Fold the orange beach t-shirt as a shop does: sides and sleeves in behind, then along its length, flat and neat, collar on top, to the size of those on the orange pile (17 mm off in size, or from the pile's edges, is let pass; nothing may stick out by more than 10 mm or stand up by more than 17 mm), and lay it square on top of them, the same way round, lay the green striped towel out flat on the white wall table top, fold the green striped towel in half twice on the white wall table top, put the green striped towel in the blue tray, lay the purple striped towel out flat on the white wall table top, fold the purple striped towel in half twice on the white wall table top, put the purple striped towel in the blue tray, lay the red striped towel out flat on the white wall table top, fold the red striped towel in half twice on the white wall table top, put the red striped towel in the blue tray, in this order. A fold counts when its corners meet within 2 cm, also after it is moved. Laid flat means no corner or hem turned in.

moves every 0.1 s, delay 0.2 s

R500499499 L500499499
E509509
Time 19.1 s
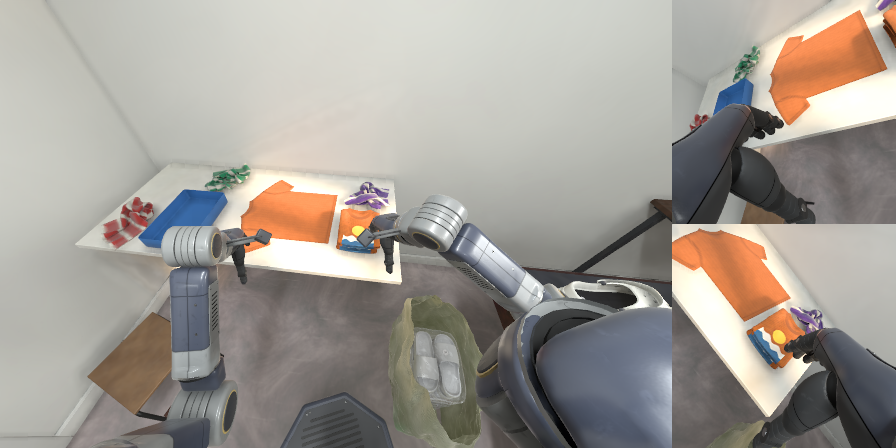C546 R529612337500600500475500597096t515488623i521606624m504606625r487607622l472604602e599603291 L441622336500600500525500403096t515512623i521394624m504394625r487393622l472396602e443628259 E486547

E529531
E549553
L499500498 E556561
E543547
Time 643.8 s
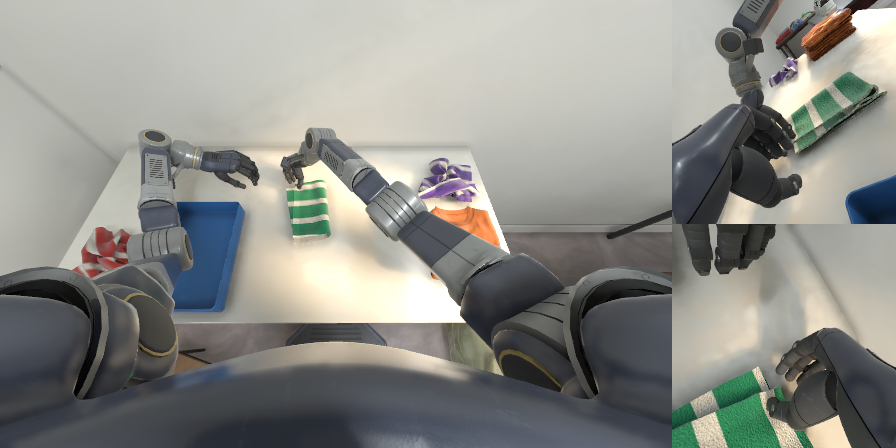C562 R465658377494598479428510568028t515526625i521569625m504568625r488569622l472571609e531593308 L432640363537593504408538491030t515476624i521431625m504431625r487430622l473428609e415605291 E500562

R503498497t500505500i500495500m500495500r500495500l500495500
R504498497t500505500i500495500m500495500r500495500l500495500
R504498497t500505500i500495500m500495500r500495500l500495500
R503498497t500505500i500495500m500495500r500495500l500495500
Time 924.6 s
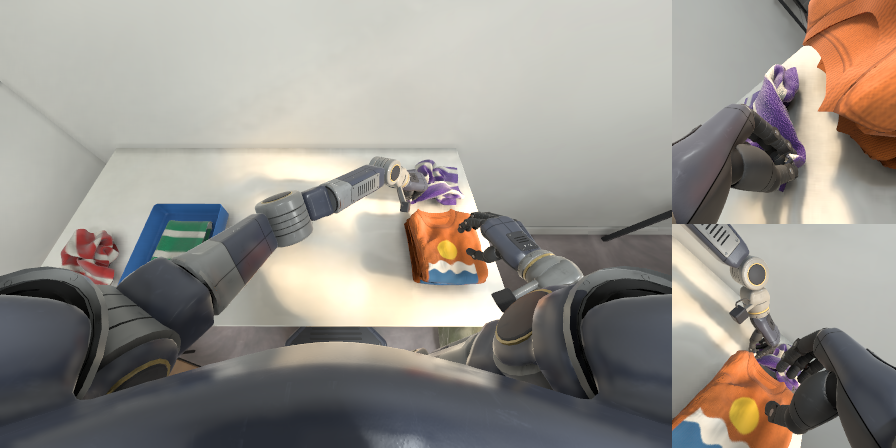C562 R576616304493594533480466592036t515521624i521572625m504572625r487573622l472575609e539627236 L565660364508598517404512475004t514463626i522445627m504443626r487453622l472451610e476594306 E500562

hold
Li498514495m500506498
L496504499
L496503499
L495499500500499499500t503479492i500515494
L494493500500499497500
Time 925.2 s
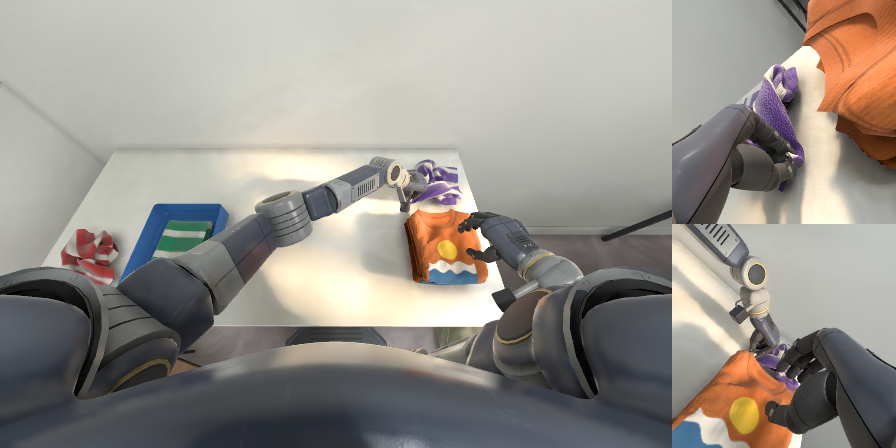C562 R576616304493594534480466592036t515521624i521572625m504572625r487573622l472575609e539627236 L565660364508598516404512475001t514461625i520445627m504445626r487453622l472451610e476594306 E500562

L493485501500499495500e480503506
L492478501500498493500
L490474501500497492500m500502499
L488472501500497492500
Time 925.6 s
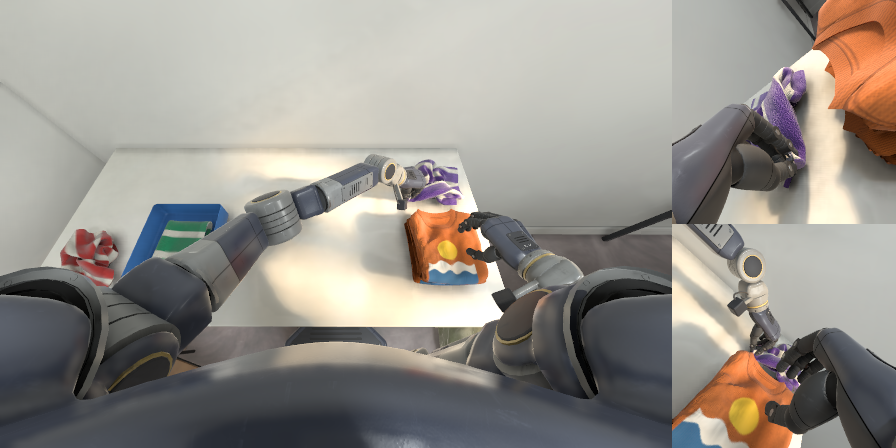C562 R576616304493594533480466592036t515521624i521572625m504572625r487573622l472575609e539627236 L563656365513598517405517473000t515460625i524445627m504449624r487453622l472451610e470595307 E500562

L486472502500496493500
L485473502500495493500
L484475502500494493500i496515495
L482475502501493494500
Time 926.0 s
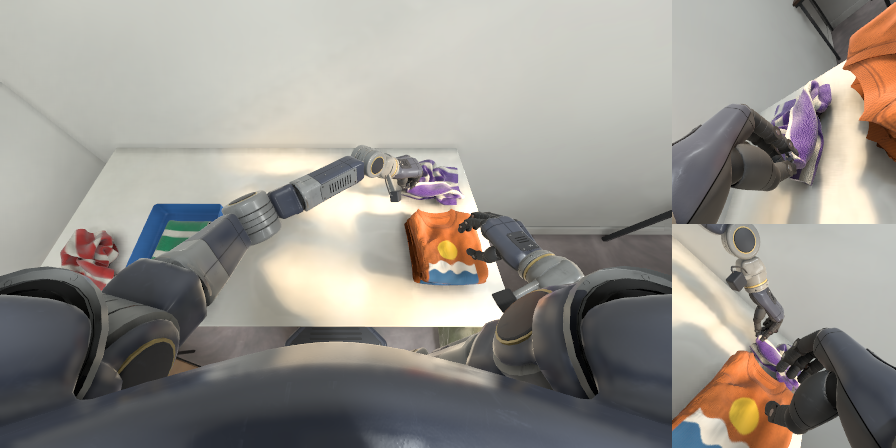C562 R576616304493594533480466592036t515521624i521572625m504572625r487573622l472575609e539627236 L558644366523596518410528468000t514459625i524445627m504450624r487453622l472451610e459598308 E500562

L482476502501493494500
L481477502501494495500m500502499
L481477503500494495500t505481493
L480478503500494496500
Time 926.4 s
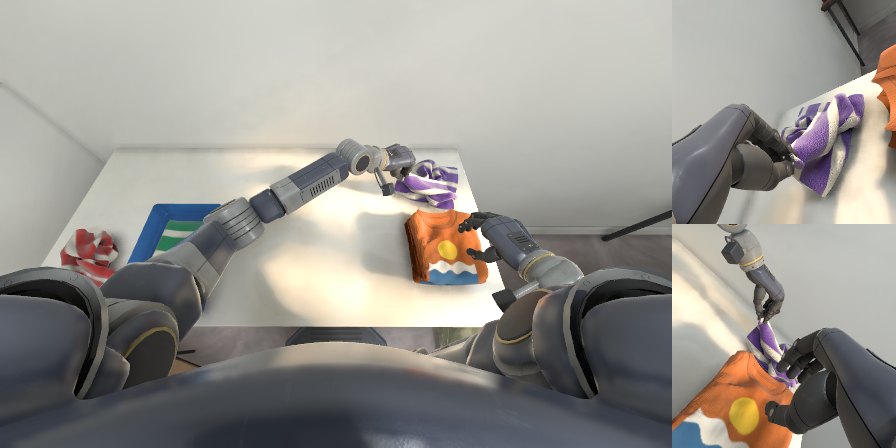C562 R576616304493594533480466592036t515521624i521572625m504572625r487573622l472575609e539627236 L551633367530593521416536459000t512458624i521445627m504450624r487453622l472451610e449602306 E500562

L479479503500494496500
L478480503500495496500e483503495
L477481503500495496500i499516494e484502495
L476481503501494497500e486504493
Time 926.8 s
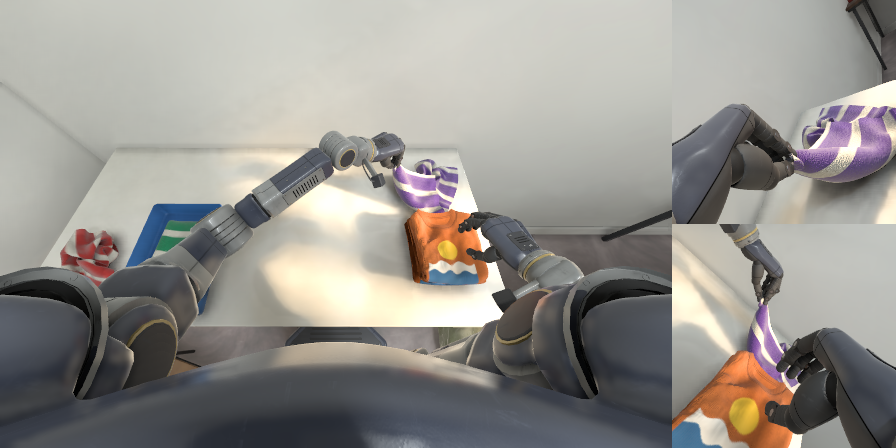C562 R576616304493594533480466592036t515521624i521572625m504572625r487573622l472575609e539627236 L543624369534591524423542452000t512458624i521445627m504451623r487453622l472451610e442605303 E500562

L475482502501494498500e487505492
L475483502501494498500e488505492
L475485502501494498500e488505492
L475486501501494498500
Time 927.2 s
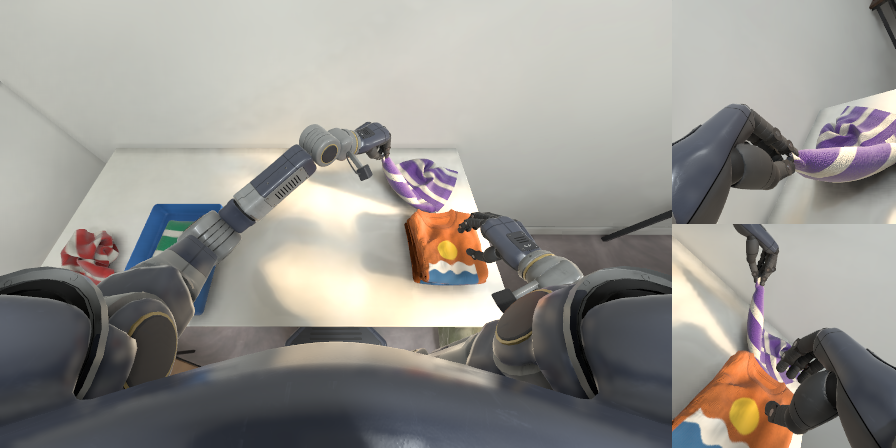C562 R577616304493594533480466592036t515521624i521572625m504572625r487573622l472575609e539627236 L532616371536589529429546446000t513458624i524445627m504450624r487453622l472451610e435607300 E500562

L474487500500494499500
L474487500501494499500
L474488500501494499500
L473489500501494499500
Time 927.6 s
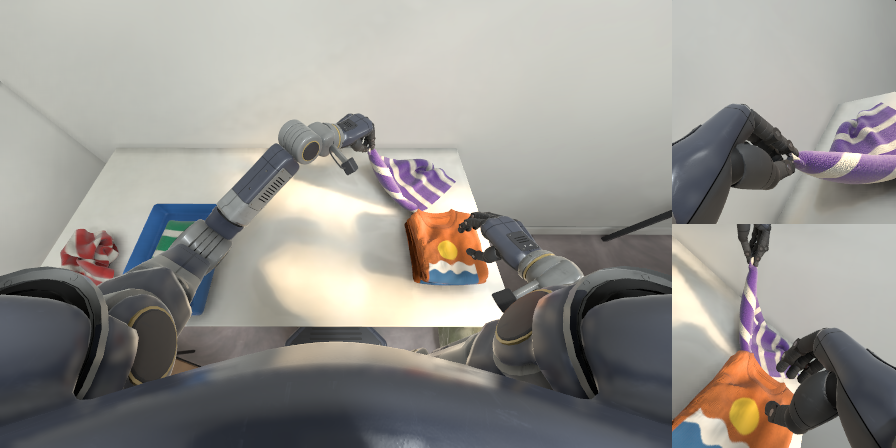C562 R577616304493594533480466592036t515521624i521572625m504572625r487573622l472575609e539627236 L521610372535588533436548440000t513457624i524445627m504450624r487453622l472451610e430609296 E500562

L475490500501495499500
L477493500500495500500
L482495500500496500500
L488496499500498500500
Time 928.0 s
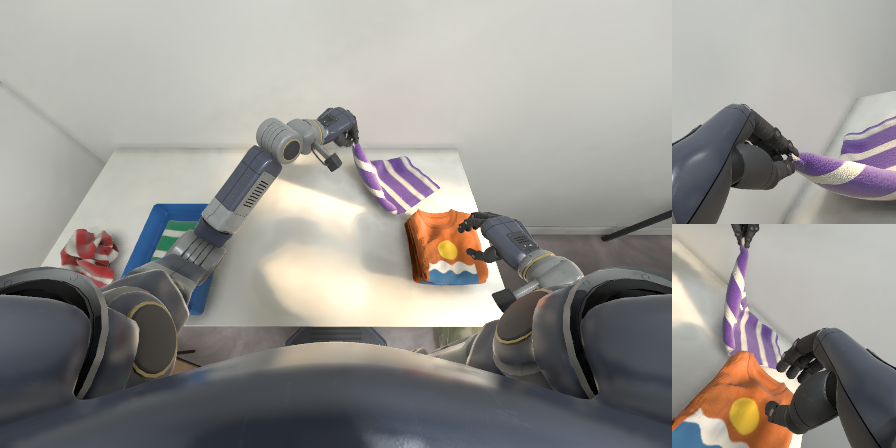C562 R577616304493594533480466592036t515521624i521572625m504572625r487573622l472575609e539627236 L510606372534587537442550436000t513457624i524445627m504450624r487453622l472451610e427611292 E500562

L494498499500499500500
hold
L500499499
hold
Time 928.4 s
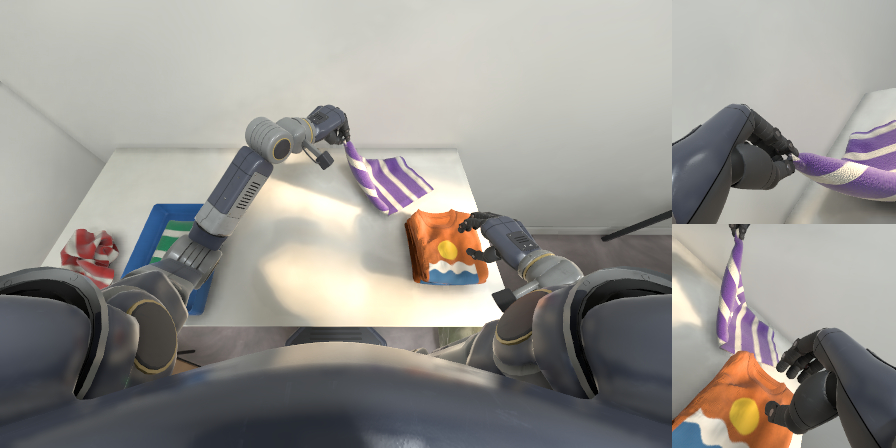C562 R577616304493594533480466592036t515521624i521572625m504572625r487573622l472575609e539627236 L505605373532587538444550434000t513457624i524445627m504450624r487453622l472451610e425612290 E500562

hold
hold
L501500499
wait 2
L500499498
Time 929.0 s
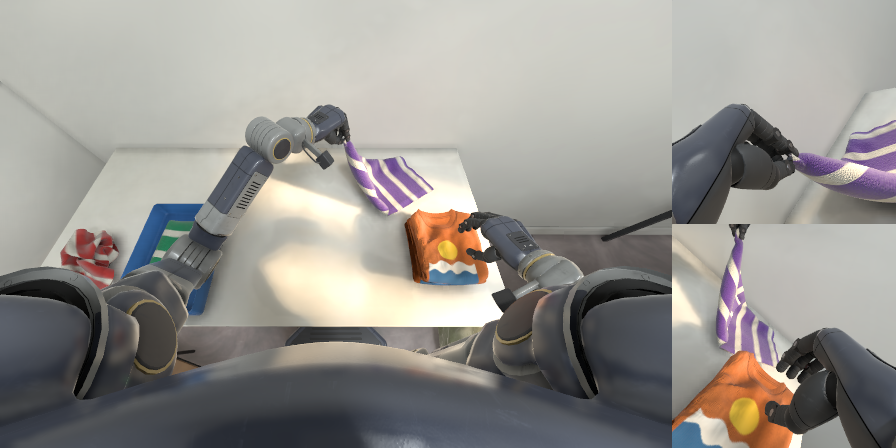C562 R577616304493594533480466592036t515521624i521572625m504572625r487573622l472575609e539627236 L505605373532587538444550434000t513457624i524445627m504450624r487453622l472451610e425612290 E500562

hold
hold
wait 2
L495499499
L488499499500499500500
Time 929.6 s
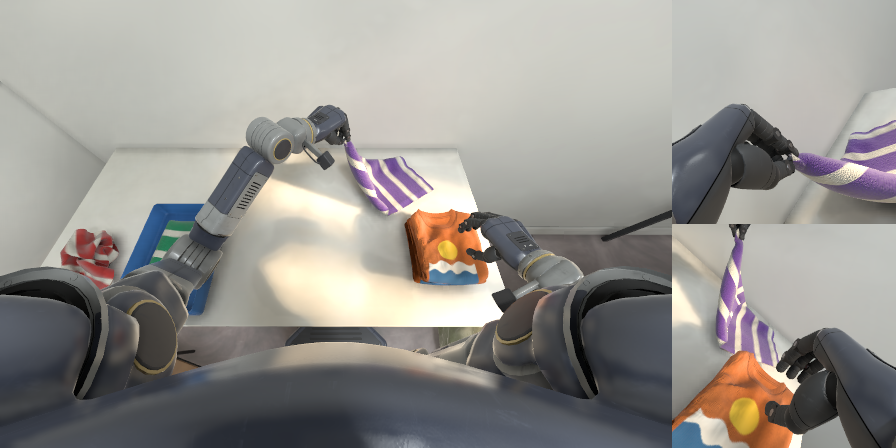C562 R577616304493594533480466592036t515521624i521572625m504572625r487573622l472575609e539627236 L506605372532587538444550434000t513457624i524445627m504450624r487453622l472451610e425612290 E500562

L481500498e490501492
L476501498500499500500e488502489
L472501498500498500500e489503487
L469501498
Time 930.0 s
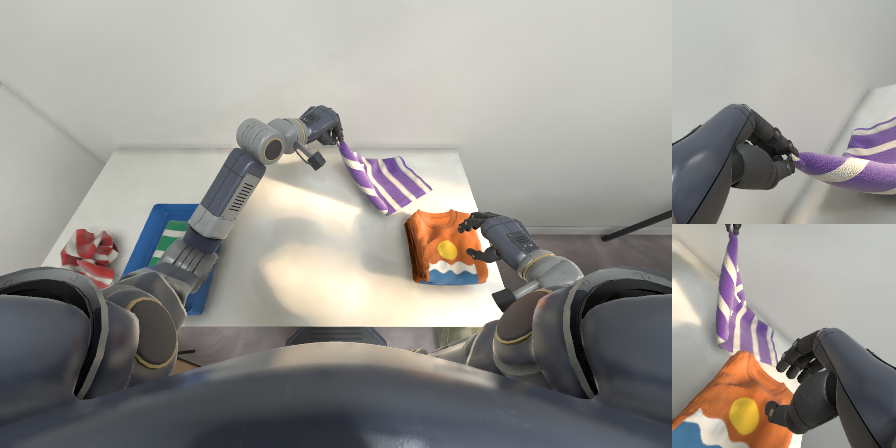C562 R577616304493594533480466592036t515521624i521572625m504572625r487573622l472575609e539627236 L500605372532587538445550433000t513457624i524445627m504450624r487453622l472451610e423613287 E500562

L468501498500498500500
L469502498500498500500
L470502498500498501500
L470503498500498500500
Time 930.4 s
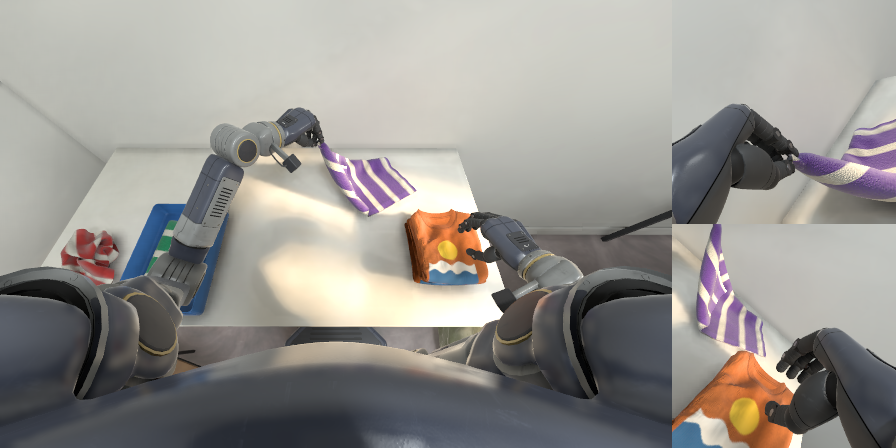C562 R577616304493594533480466592036t515521624i521572625m504572625r487573622l472575609e539627236 L486606372531587539447550431000t513457624i524445627m504450624r487453622l472451610e419615281 E500562

L469503497500498500500
L469504497500498500500
L470505497500498500500e493502487
L470507497499498501500
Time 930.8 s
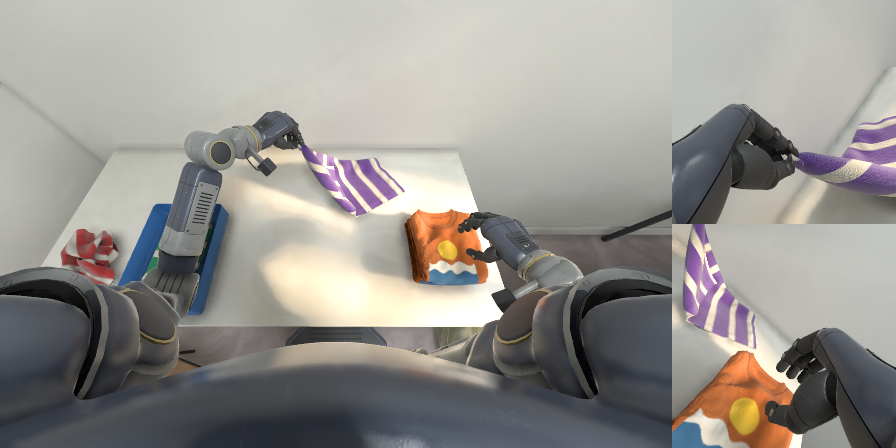C562 R577616304493594533480466592036t515521624i521572625m504572625r487573622l472575609e539627236 L473607371529587540449550430000t513457624i524445627m504450624r487453622l472451610e416617274 E500562

L470508497499498501500
L471510497499498501500
L471511497499498501500
L471512497
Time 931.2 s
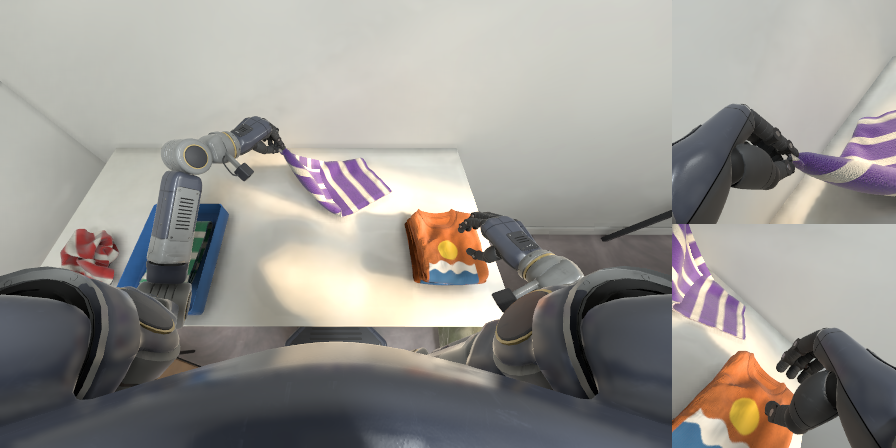C562 R577616304493594533480466592036t515521624i521572625m504572625r487573622l472575609e539627236 L459611370528587540451549428000t513457624i524445627m504450624r487453622l472451610e414618268 E500562

L472513497499499501500
L473513497499498501500
L473513498499498501500
L473514498e497499492
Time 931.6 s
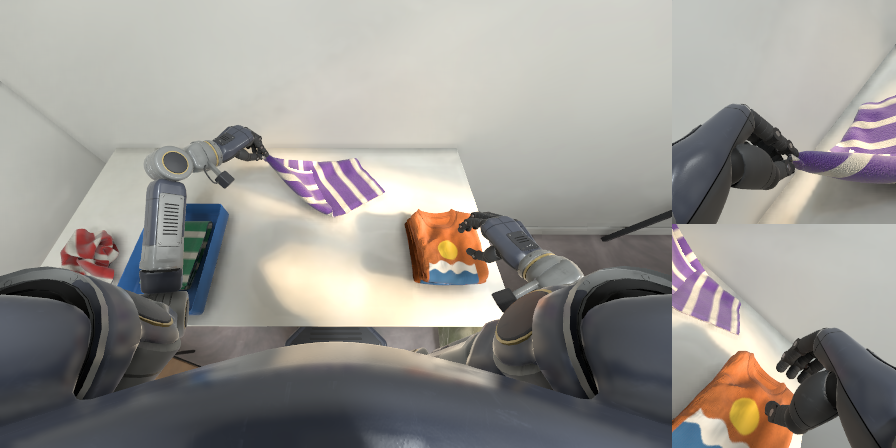C562 R577616304493594533480466592036t515521624i521572625m504572625r487573622l472575609e539627236 L447616370526588540452547426000t513457624i524445627m504450624r487453622l472451610e414619264 E500562

L474515497499499500500e497499492
L475516497499498501500e498500494
L475517498
L476518498499499501500
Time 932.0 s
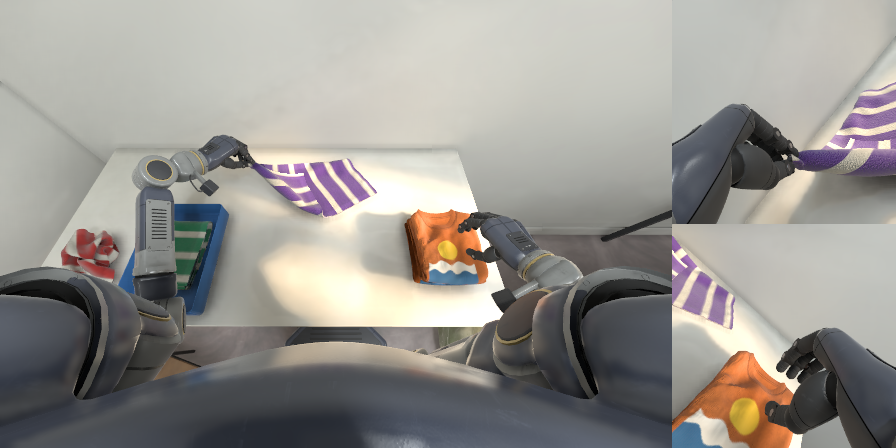C562 R577616304493594533480466592036t515521624i521572625m504572625r487573622l472575609e539627236 L435623369524589539454546425000t513457624i524445627m504450624r487453622l472451610e413620260 E500562

L476519498
L477519498499499500500
L479518498
L481517498500499501500
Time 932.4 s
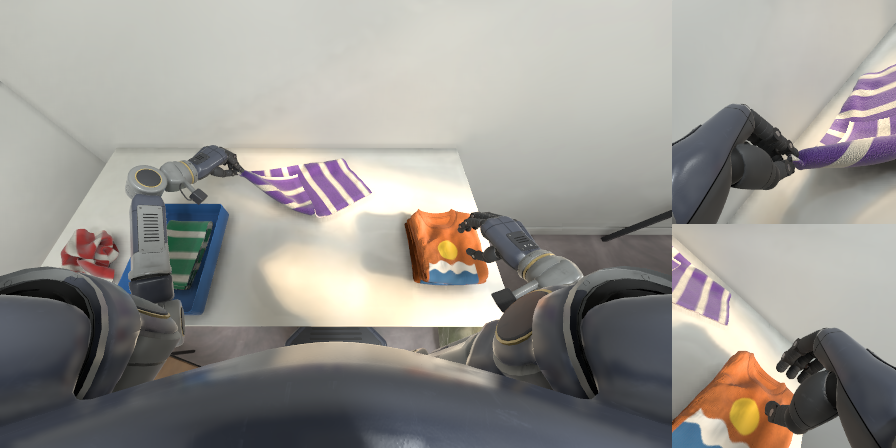C562 R577616304493594533480466592036t515521624i521572625m504572625r487573622l472575609e539627236 L424632368523589538454545423000t513457624i524445627m504450624r487453622l472451610e413620258 E500562

L486513498
L491509498
L495505499
L499501499
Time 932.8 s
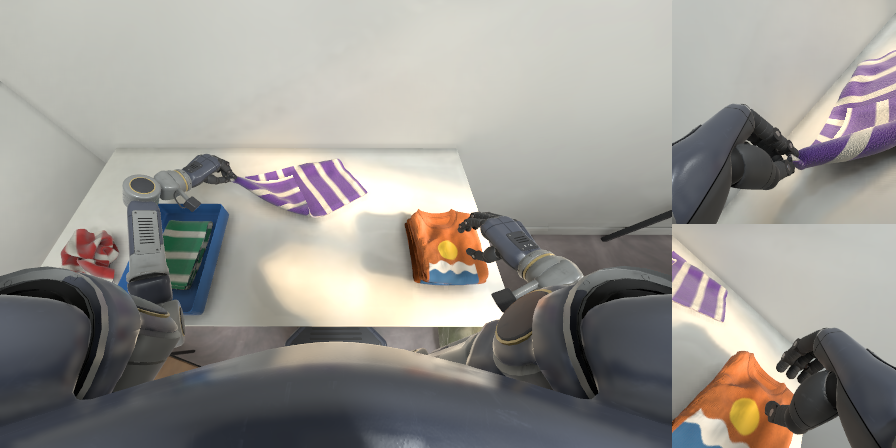C562 R577616304493594533480466592036t515521624i521572625m504572625r487573622l472575609e539627236 L417639368522590538455544423000t513457624i524445627m504450624r487453622l472451610e413620258 E500562

L501499499499500500500
hold
hold
L501499499
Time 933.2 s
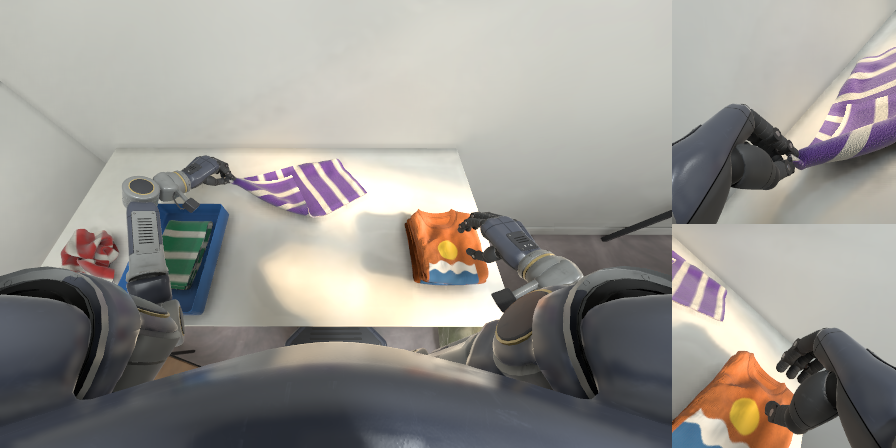C562 R577616304493594533480466592036t515521624i521572625m504572625r487573622l472575609e539627236 L416640368522590538455544422000t513457624i524445627m504450624r487453622l472451610e413620258 E500562

hold
hold
L501498500
hold
L501499499
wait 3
R496500503500499500500i500501500m500501500r500501500
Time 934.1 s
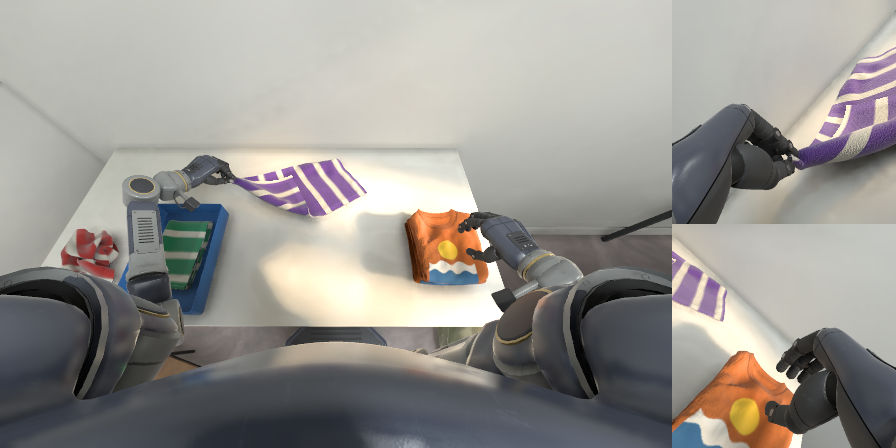C562 R577616304493594533480466592036t515521624i521572625m504572625r487573622l472575609e539627236 L416640368522590538455544422000t513457624i524445627m504450624r487453622l472451610e413620258 E500562

R491500508499498500500
R485500514499498500500
R481500518499497500500
R478501521498496499500
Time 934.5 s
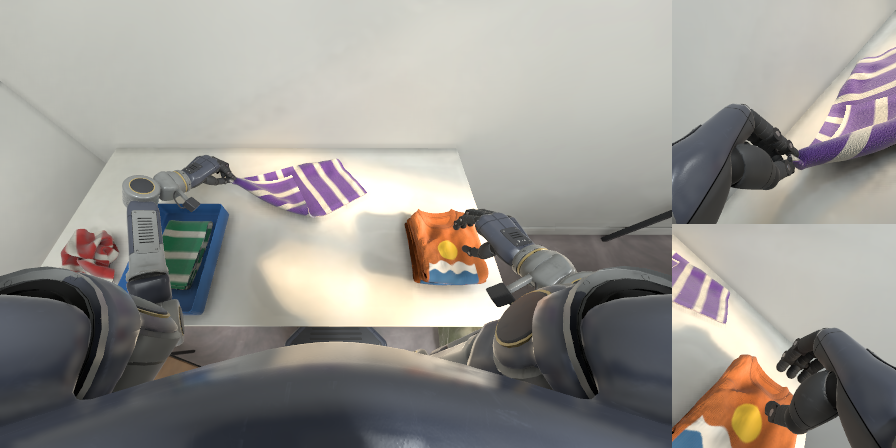C562 R574616307493594532478467592037t515521624i521573625m504573625r487574622l472575609e540627235 L416640368522590538455544422000t513457624i524445627m504450624r487453622l472451610e413620258 E500562

R476502523498496499500
R476503524498496499500
R477504524498496500500
R477504524498496500500
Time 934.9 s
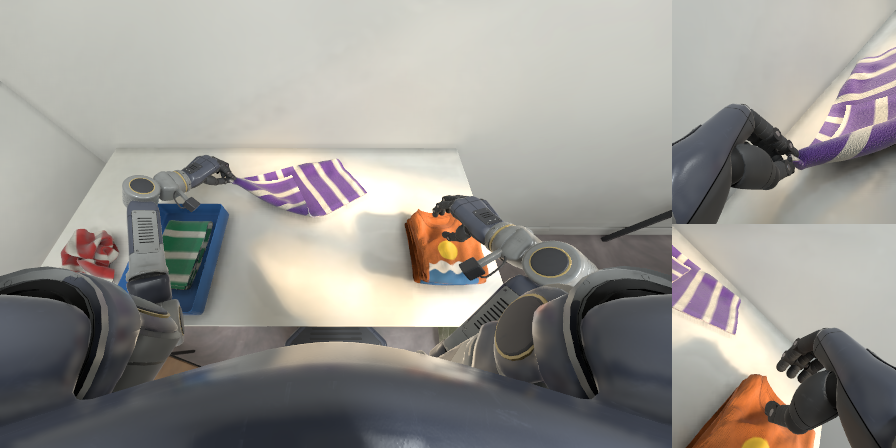C562 R564617316492595529473470592037t515521624i521573625m504573625r487574622l472575609e543627234 L416640368522590538455544422000t513457624i524445627m504450624r487453622l472451610e413620258 E500562

R478505523498496499500
R478505523498496499500
R479506523498496499500
R479506524498496499500
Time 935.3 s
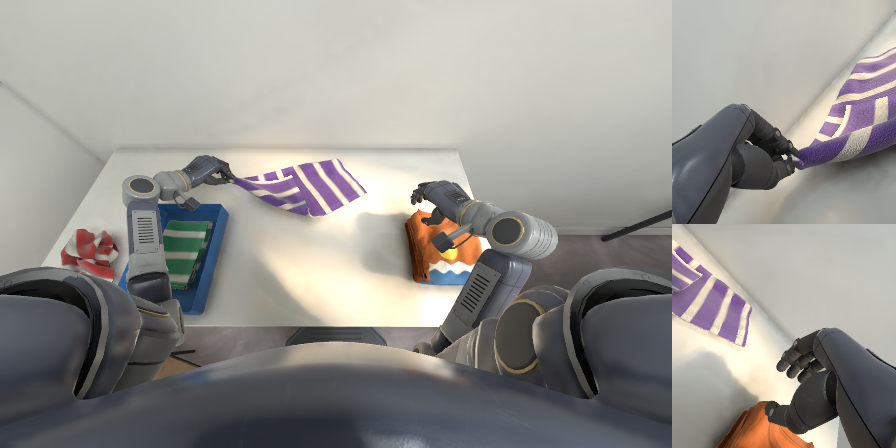C562 R554620327491597524467474591037t515521624i521573625m504573625r487574622l472575609e550629239 L416640368522590538455544422000t513457624i524445627m504450624r487453622l472451610e413620258 E500562

R479507524498496499500
R480510524498496499500
R480512524498496499500
R480514524498497499500
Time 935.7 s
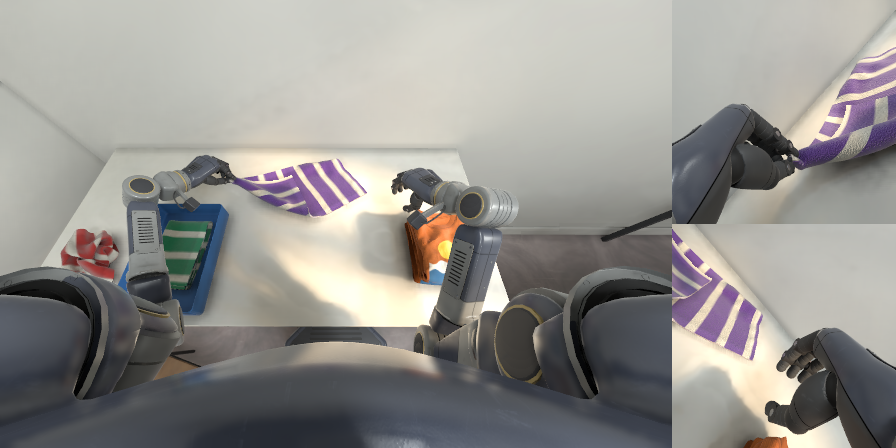C562 R544623338492598520461479589037t515521624i521573625m504573625r487574622l472575609e554630248 L416640368522590538455544422000t513457624i524445627m504450624r487453622l472451610e413620258 E500562

R481516524498497499500
R482517523498496499500
R482518523498496499500
R484519523498496499500
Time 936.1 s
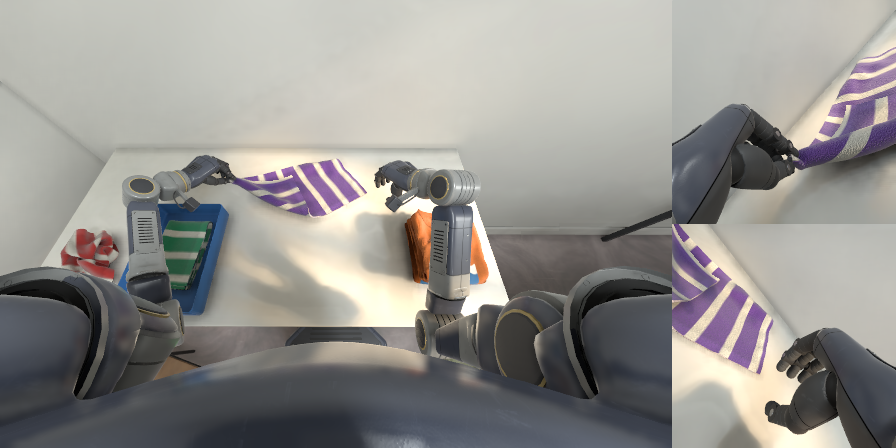C562 R535630349493599515456483588037t515521624i521573625m504573625r487574622l472575609e557629256 L416640368522590538455544422000t513457624i524445627m504450624r487453622l472451610e413620258 E500562

R486520522498496499500
R487520521498496499500
R489521521498495498500
R490523520498495498500
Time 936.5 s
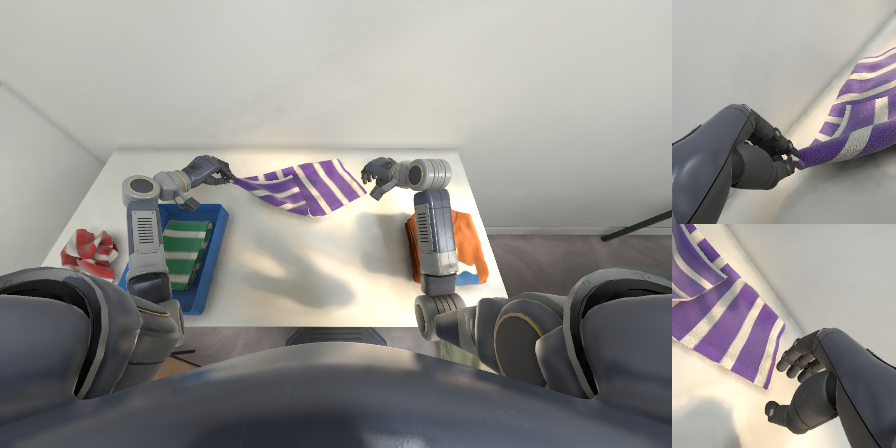C562 R528639359494599511450488586037t515521624i521573625m504573625r487574622l472575609e558628264 L416640368522590538455544422000t513457624i524445627m504450624r487453622l472451610e413620258 E500562

R491524519498495499500
R493524517498495499500
R495522515498495498500
R496518511499496499500
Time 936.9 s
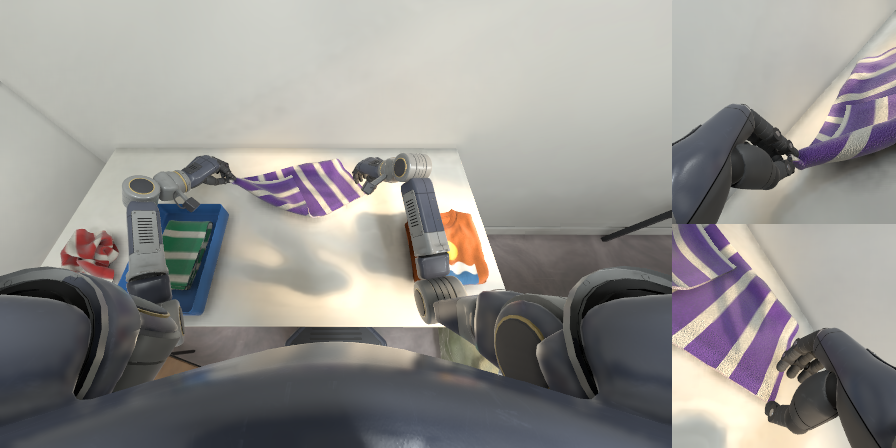C562 R523649368496600506443492582037t515521624i521573625m504573625r487574622l472575609e558625272 L416640368522590538455544422000t513457624i524445627m504450624r487453622l472451610e413620258 E500562

R498512507500498500500
R500506503500499500500
hold
hold
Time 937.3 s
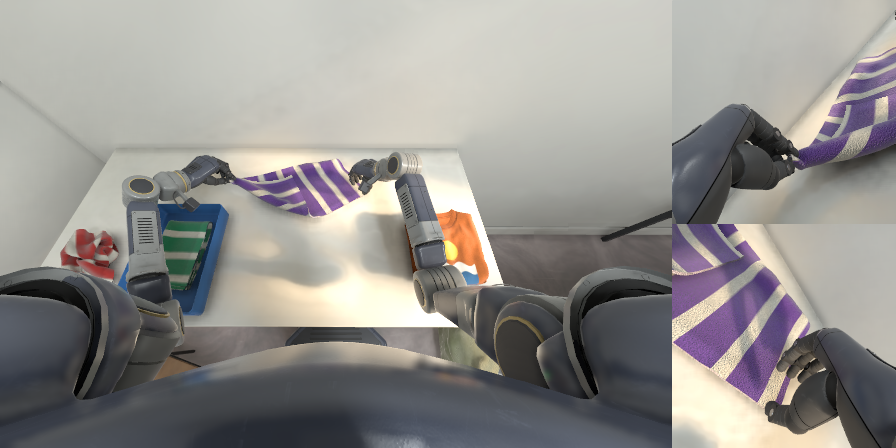C562 R522657372497600504439495579037t515521624i521573625m504573625r487574622l472575609e558623278 L416640367522590538455544422000t513457624i524445627m504450624r487453622l472451610e413620257 E500562

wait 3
R501499500
hold
R501499499
hold
